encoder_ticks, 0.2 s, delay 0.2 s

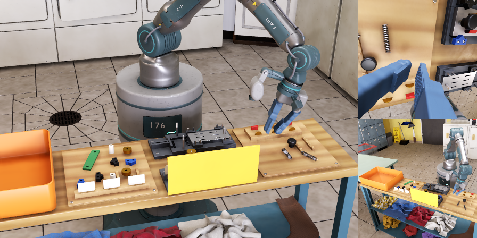R joints -39 40 86 -14 68 -128, 505 310 884, -3 -32 -95, -11 -94 32, 13. Torso joints 93. Base. Camera 1927 -116 1725, -87 9 -48, 10 99 0
1606,2498,3024,1888,2827,594,13,93,0,0,2048

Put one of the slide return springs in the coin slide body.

1562,2598,2884,1840,2859,481,13,93,0,0,2048
